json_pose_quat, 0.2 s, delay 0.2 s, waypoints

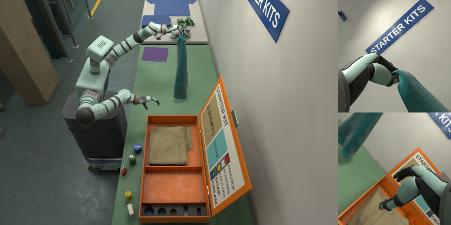R 480 -220 232, 41 7 -91, 89 16 42, 70, tips 13 -2 104, 18 80 105, 3 80 105. L 681 127 536, 76 -13 -63, -64 -6 -76, 0, tips 12 -29 105, 18 -42 105, 3 -41 106. Base. Camera 585 -1186 1238, 0 67 -74, 100 0 0
{"right": {"position": [0.480, -0.220, 0.232], "rotation": [0.137, 0.626, 0.750, 0.163], "gripper": 0.070, "thumb": [0.013, -0.002, 0.104], "index": [0.018, 0.080, 0.105], "middle": [0.003, 0.080, 0.105]}, "left": {"position": [0.681, 0.127, 0.536], "rotation": [0.250, -0.638, 0.639, -0.348], "gripper": 0.000, "thumb": [0.012, -0.029, 0.105], "index": [0.018, -0.042, 0.105], "middle": [0.003, -0.041, 0.106]}, "base": [0.000, 0.000, 0.000]}

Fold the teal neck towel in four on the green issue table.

{"right": {"rotation": [0.138, 0.624, 0.752, 0.162], "middle": [0.004, 0.080, 0.105]}, "left": {"position": [0.674, 0.121, 0.541], "rotation": [0.223, -0.688, 0.581, -0.373], "thumb": [0.020, -0.073, 0.077], "index": [0.014, -0.013, 0.087], "middle": [0.005, -0.025, 0.095]}, "base": [0.000, -0.001, 0.000]}
